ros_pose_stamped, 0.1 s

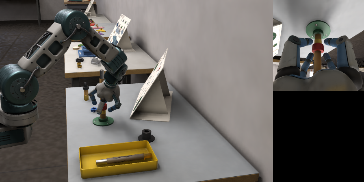R 499 106 85, -7 54 -84, -78 49 38, 57, tips 0 -38 157, 38 0 157, 0 38 157, -38 0 158. Base. Camera 107 -1155 642, 38 86 -35, 91 -40 1
pose: {position: {x: 0.4994, y: 0.1058, z: 0.0847}, orientation: {x: -0.427, y: 0.859, z: 0.267, w: 0.094}}
gripper: {position: 0.0566}
thumb: {thumb_x: 0.0000, thumb_y: -0.0379, thumb_z: 0.1574}
index: {index_x: 0.0375, index_y: 0.0000, index_z: 0.1574}
middle: {middle_x: 0.0000, middle_y: 0.0377, middle_z: 0.1573}
ring: {ring_x: -0.0378, ring_y: 0.0000, ring_z: 0.1577}
base: {forward: 0.0000, left: 0.0000, turn_left: 0.000}

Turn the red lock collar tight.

pose: {position: {x: 0.5019, y: 0.1046, z: 0.0833}, orientation: {x: -0.575, y: 0.768, z: 0.281, w: 0.040}}
gripper: {position: 0.0537}
thumb: {thumb_x: 0.0000, thumb_y: -0.0349, thumb_z: 0.1573}
index: {index_x: 0.0346, index_y: 0.0000, index_z: 0.1574}
middle: {middle_x: 0.0000, middle_y: 0.0352, middle_z: 0.1572}
ring: {ring_x: -0.0344, ring_y: 0.0000, ring_z: 0.1578}
